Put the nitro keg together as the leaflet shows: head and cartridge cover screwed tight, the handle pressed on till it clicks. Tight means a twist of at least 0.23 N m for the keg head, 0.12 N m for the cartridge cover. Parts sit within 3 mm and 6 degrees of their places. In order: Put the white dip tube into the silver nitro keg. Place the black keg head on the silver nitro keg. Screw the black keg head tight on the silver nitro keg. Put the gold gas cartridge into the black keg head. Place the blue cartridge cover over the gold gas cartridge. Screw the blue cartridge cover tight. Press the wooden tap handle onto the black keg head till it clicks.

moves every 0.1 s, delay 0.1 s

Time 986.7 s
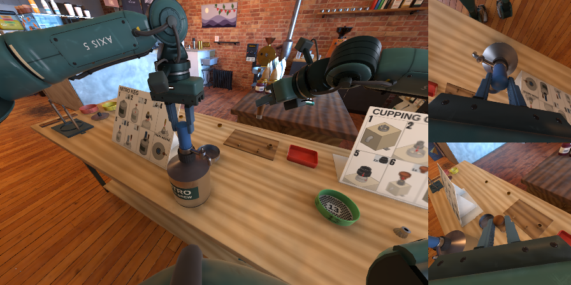C537 R535543357462559571588501547022e620518279 L478553331500600501405500530033e416516294 E492537

hold
hold
hold
L500503501500505500500
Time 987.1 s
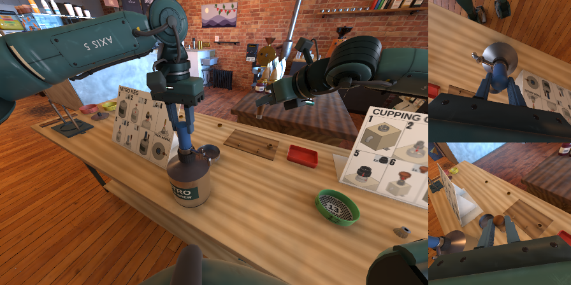C537 R535543357462559571588501547022e620518279 L479553331500600501406500533033e416516294 E492537

L500503501500510500500
L499503500500512500500
L499503500500511500500
L499503500500508500500
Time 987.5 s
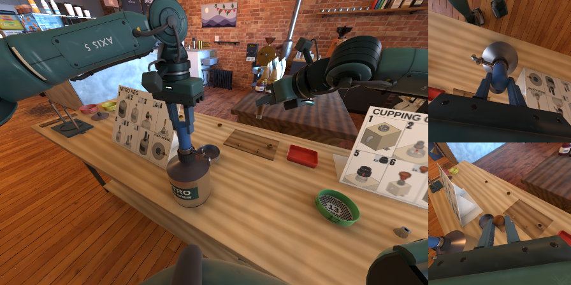C537 R535543357462559571588501547022e619518279 L479553331500600501410500544033e416516294 E492537

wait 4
L499503500500501500517
hold
hold
hold
